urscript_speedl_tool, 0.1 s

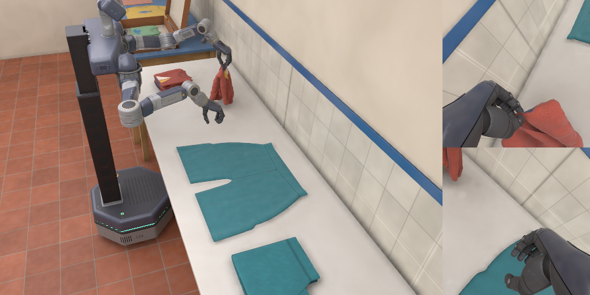R -29 1063 1577, 0 100 0, 91 0 42, 31, tips 15 24 124, 21 70 125, 4 70 125, -13 70 122, -27 72 110. L 29 973 2000, 1 100 0, -96 1 27, 0, tips 17 -44 123, 21 -58 126, 3 -54 125, -12 -49 122, -28 -51 109. Base. Camera 1226, 1 62 79, 100 -1 0

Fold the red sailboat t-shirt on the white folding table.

speedl(in_tool([0.000, 0.000, 0.000, 0.00, 0.00, 0.00]), a=5) # right
rq_move(171) # right
set_thumb([0.000, 0.000, 0.000]) # right
set_index([0.000, 0.000, 0.000]) # right
set_middle([0.000, 0.000, 0.000]) # right
set_ring([0.000, 0.000, 0.000]) # right
set_little([0.000, 0.000, 0.000]) # right
speedl(in_tool([-0.013, -0.047, 0.001, 0.07, 0.00, -0.43]), a=5) # left
rq_move(254) # left
set_thumb([0.000, 0.000, 0.000]) # left
set_index([0.000, 0.000, 0.000]) # left
set_middle([0.000, 0.000, 0.000]) # left
set_ring([0.000, 0.000, 0.000]) # left
set_little([0.000, 0.000, 0.000]) # left
set_base([0.000, 0.000, 0.00])
